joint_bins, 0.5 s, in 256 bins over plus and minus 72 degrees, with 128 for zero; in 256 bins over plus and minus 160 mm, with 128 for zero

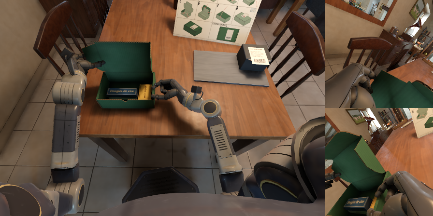R joints -23 -8 23 105 67 -46 13, 462 -37 835, 15 94 -29, 99 -15 2, 16, tips 20 23 124, 19 64 124, 6 44 72, -10 41 64, -21 40 58. L joints 39 19 -46 106 -5 -51 93, 605 191 912, 73 -54 -42, -59 -81 0, 50, tips 15 -3 125, 15 -91 125, 7 -44 74, -10 -40 66, -21 -39 60. Torso joints 494. Base. Head -9 60. Camera 95 -10 1338, 49 -8 -87, -16 -99 0

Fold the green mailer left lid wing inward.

128 128 128 128 128 128 128 71 128 128 128 128 128 128 128 128 128 128 128 128 128 128 128 112 123 129 134 93 110 156 131 128 128 128 128 128 128 128 128 128 128 128 128 128 128 128 128 128 128 128 128 128
